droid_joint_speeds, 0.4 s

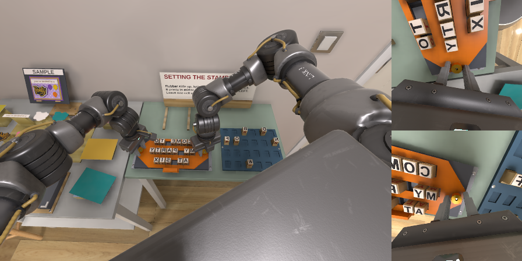R joints 78 33 -118 109 -61 -20 -13, 412 -239 34, 0 0 -100, -6 -100 0, 32. L joints 67 -7 -88 45 -77 -19 -4, 550 1 36, 0 0 -100, -59 80 0, 31. Torso joints 839. Base. Head -28 55. Camera 113 -34 717, 50 -27 -82, -47 -88 0

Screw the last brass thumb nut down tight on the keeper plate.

[0.13, -0.07, -0.24, 0.02, 0.18, 0.04, -2.09, 0.71, -0.15, -0.01, 0.48, -0.11, -0.14, -0.43, 1.95, 0.72, -0.001, 0.000, 0.000, 0.000, 0.00, 0.00]
